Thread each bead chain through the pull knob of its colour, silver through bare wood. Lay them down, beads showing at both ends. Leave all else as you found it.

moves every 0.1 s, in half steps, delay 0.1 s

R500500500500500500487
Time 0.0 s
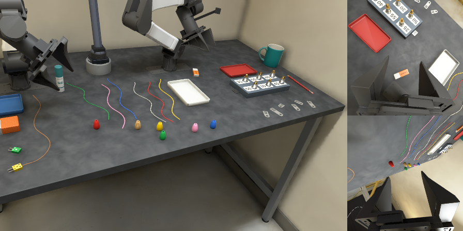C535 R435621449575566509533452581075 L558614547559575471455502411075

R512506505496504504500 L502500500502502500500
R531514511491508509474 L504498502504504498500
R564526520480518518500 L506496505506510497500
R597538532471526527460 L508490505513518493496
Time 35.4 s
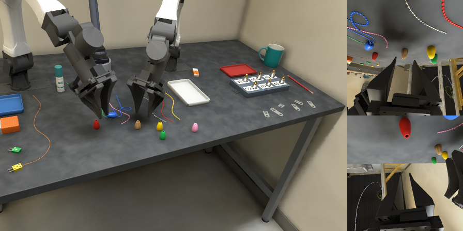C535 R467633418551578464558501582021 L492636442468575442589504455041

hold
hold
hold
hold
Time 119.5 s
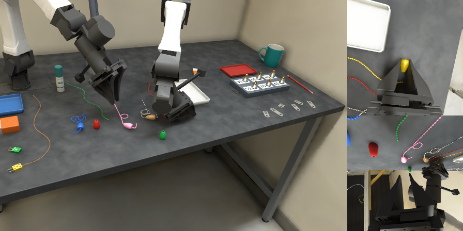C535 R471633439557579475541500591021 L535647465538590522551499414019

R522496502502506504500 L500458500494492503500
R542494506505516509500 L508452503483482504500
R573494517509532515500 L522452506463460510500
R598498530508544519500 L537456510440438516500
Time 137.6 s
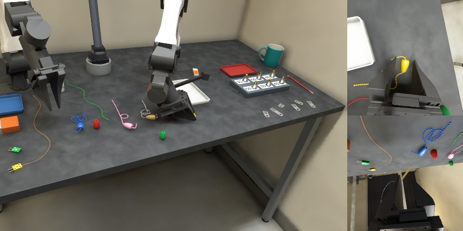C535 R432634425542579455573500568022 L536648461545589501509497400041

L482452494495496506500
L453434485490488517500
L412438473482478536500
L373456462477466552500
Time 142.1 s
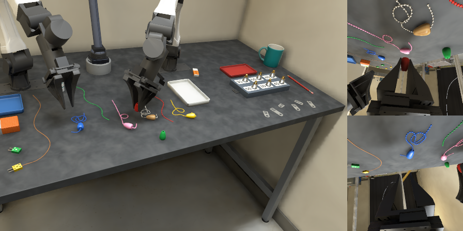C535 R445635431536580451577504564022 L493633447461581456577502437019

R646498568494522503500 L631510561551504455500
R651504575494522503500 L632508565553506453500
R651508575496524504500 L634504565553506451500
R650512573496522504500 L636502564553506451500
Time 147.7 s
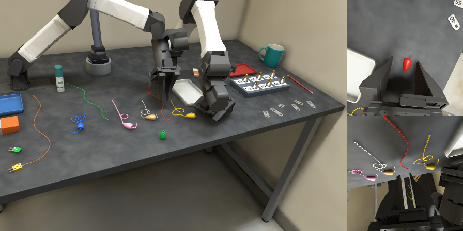C535 R507639460515577438592511537022 L567648479532590530571498430058

L505502494
hold
hold
hold
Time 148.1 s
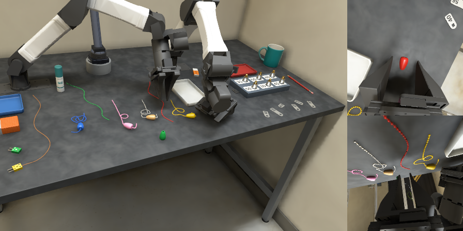C535 R507639460515577438592511537022 L568648478532590530571498430058

R500516500 L500502502502502502492
R498530502 L500502502502502502483
R498538502
R498542500 L500504502500502500493
R500534500 L500504504500504500500
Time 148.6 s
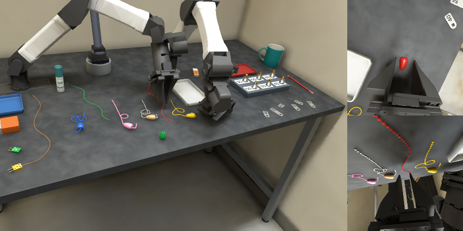C535 R507644461515577438592512537022 L568648478532590530571498429034

R500526500
R500516500 L502500500
R500510500
L502498498500502500500
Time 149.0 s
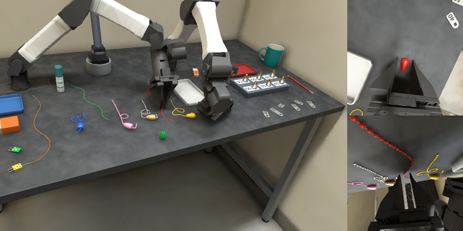C535 R507648461515577438592512537022 L568649479532590530570499428034

hold
hold
R502504498498500498484 L502498500500500500484
hold
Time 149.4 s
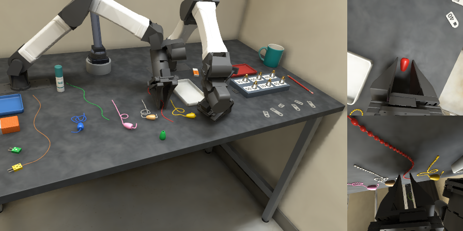C535 R507648461515577438592512537022 L568649479532590530569499428034

R500504500500502500500
L500498498500502500497
hold
hold
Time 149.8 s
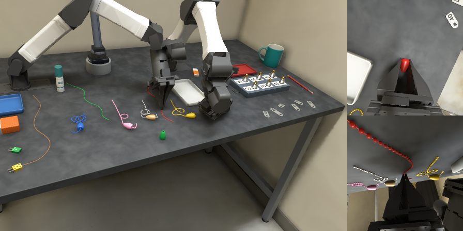C535 R507648461515577438592512537003 L568648478532590530569499428019

R502502502502498500500 L500492500500500500496
R502500502502492498500 L500482500498500500509
R502494502502476496500 L502466498491500505500
R502488504504458496500 L502452498485498513500
R504480504507436495500 L498436496474498522500
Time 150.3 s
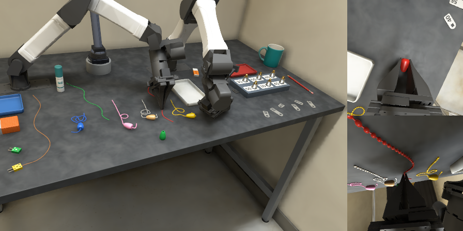C535 R507648461521577440589510545003 L568645478531591527569498428019

R505472507507416491500 L490424495465498529500
R505466507507402487500 L470426495458498536500
R503462506507396487500 L448438497456496540500
R504458502508394485500 L430456501454496542500
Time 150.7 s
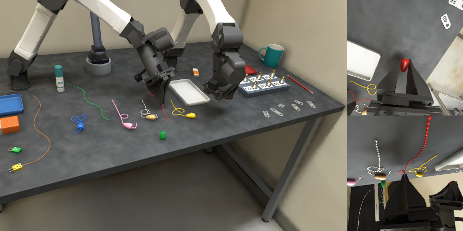C535 R507643462552578465553503585003 L565632477512599506572496430019

R504454502508396485500 L419474504454496542500
R504456500506406484500 L415486506454496542500
R504460500505422486500 L413490506454496542500
R504468502503444490500 L413490508452496542500
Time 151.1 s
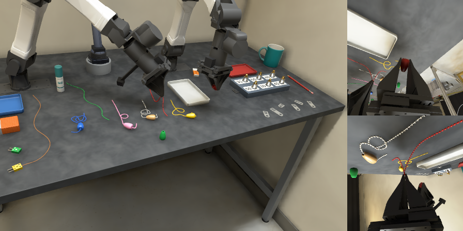C535 R507636463567574508492496600003 L550627479485596477575496434019

R504474502503464492500 L415492508452494542500
R502484500 L413494508452494542500
R500490500 L415496506454496542500
R500492500 L417498502454496540500
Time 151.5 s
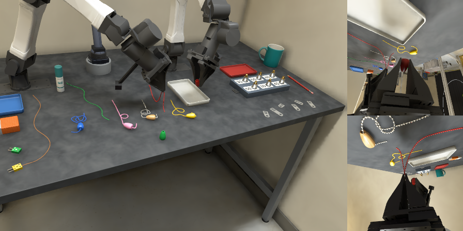C535 R508632463567571523472495596003 L534626481462577449578497437019

R498494502500498500500 L420504496456496538500
R498492502 L427510485465496531500
R498490502 L438514474474498524500
R500482502500496498500 L449516465485500515500
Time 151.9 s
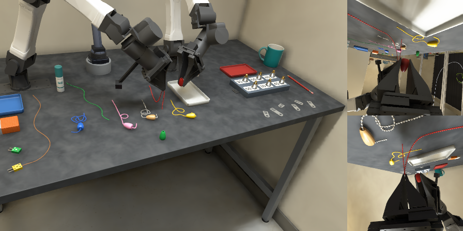C535 R508631462567571523472495596003 L520627480448552432580500439019

R500474500502496496500 L456516462
R498458500505494490500 L465516462
R498446500505492486500 L471516467500500502500
R500432500506490484500 L479512470
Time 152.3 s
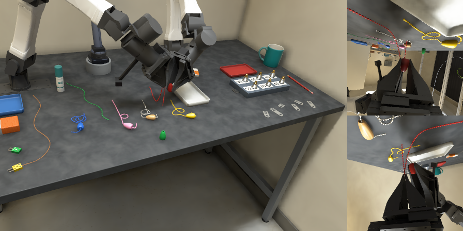C535 R508625462569567526469495595003 L512630473446546430579501439019

R502428502508490485500 L484506474
R500430502508492485500 L490502479
R498438502505492486500 L494498483500500500500
R498456500503494492500
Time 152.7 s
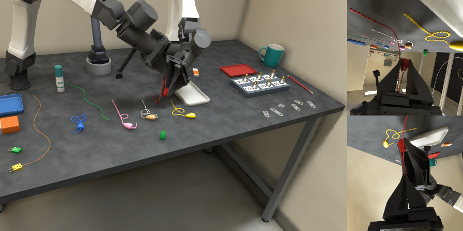C535 R508613462574559532464494593003 L509631469445546430579502439019

R498472500503496494500 L499498492
hold
L500498496
hold
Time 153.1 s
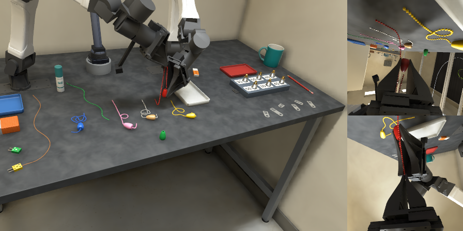C535 R508609462575556534462494592003 L508631468445546431579502438019

hold
hold
hold
hold
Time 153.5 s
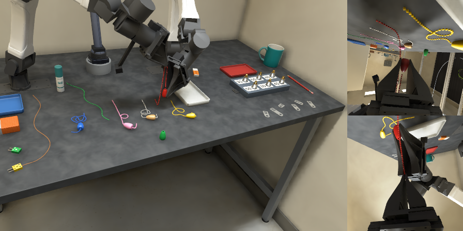C535 R508609462575556534462494592003 L508631468445546431579502438019

hold
hold
hold
hold
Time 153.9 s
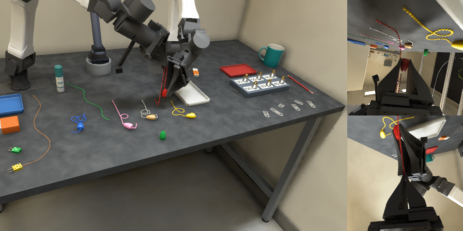C535 R508609462575556534462494592003 L508631468445546431579502438019

hold
hold
hold
hold
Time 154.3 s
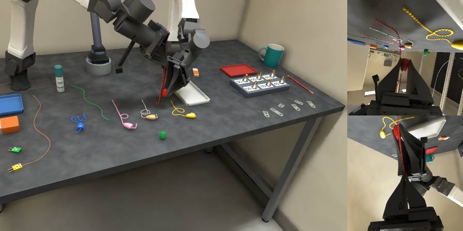C535 R508609462575556534462494592003 L508631468445546431579502438019

hold
hold
hold
hold
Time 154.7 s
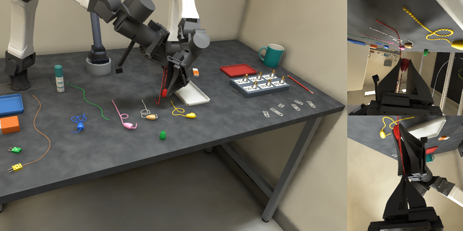C535 R508609462575556534462494592003 L508631468445546431579502438019

hold
hold
hold
hold
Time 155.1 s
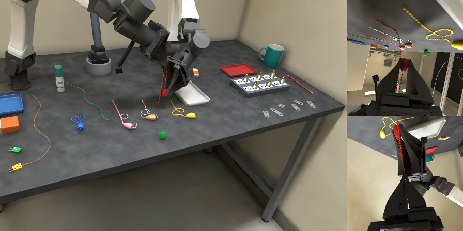C535 R508609462575556534462494592003 L508631468445546431579502438019

hold
hold
hold
hold
